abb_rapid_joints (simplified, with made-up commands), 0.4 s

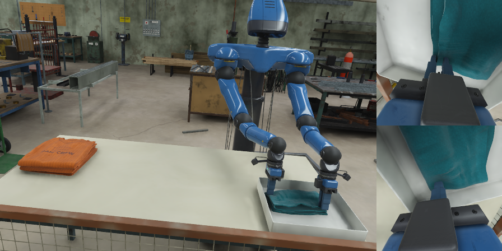R joints -21 50 47 -4 -90 -69, 692 9 32, 15 -1 -99, 99 0 15, 0. L joints 0 55 37 0 -79 -91, 770 220 36, 23 0 -97, -97 0 -23, 18. Torso joints 587. Base. Camera 1818 -335 736, -94 -4 -35, -7 100 6
T_ROB_R: MoveAbsJ [-21.3,50.3,47.3,-3.5,-89.9,-68.9], v10, fine, tool0;
T_ROB_R: g_MoveTo 0.0;
T_ROB_L: MoveAbsJ [0.4,55.5,37.2,0.2,-79.4,-90.6], v10, fine, tool0;
T_ROB_L: g_MoveTo 17.9;
Set_torso [586.7];
Set_base [0.0,0.0,0.0];

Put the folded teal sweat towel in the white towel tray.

T_ROB_R: MoveAbsJ [-21.3,50.4,46.9,-3.5,-89.8,-68.9], v10, fine, tool0;
T_ROB_L: MoveAbsJ [0.4,55.7,36.8,0.2,-79.2,-90.6], v10, fine, tool0;
T_ROB_L: g_MoveTo 12.0;
Set_base [0.0,0.1,0.0];
